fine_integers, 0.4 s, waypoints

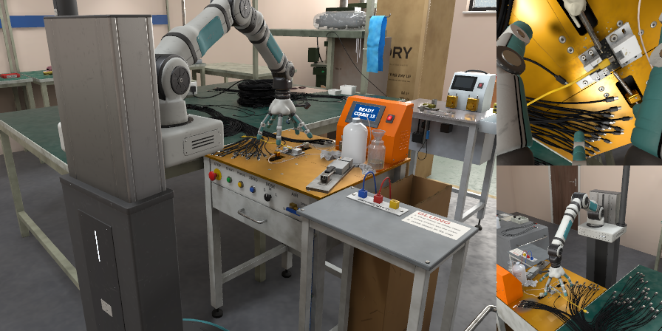R 711 114 839, 0 0 -100, -99 13 0, 158, tips 0 -90 146, 112 -37 129, 53 72 147, -53 73 146, -113 -37 129. Base. Camera -571 -832 1277, 71 62 -33, 66 -75 -1
71059,11398,83884,20738,-23566,-30,15810,0,-8993,14627,11240,-3695,12907,5275,7245,14661,-5280,7277,14649,-11278,-3652,12915,0,0,0

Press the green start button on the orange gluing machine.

67070,11970,85442,19347,-24697,-26,13871,0,-7499,14651,11245,-3706,12897,4527,6234,14682,-4525,6255,14676,-11372,-3648,12847,1,4,0
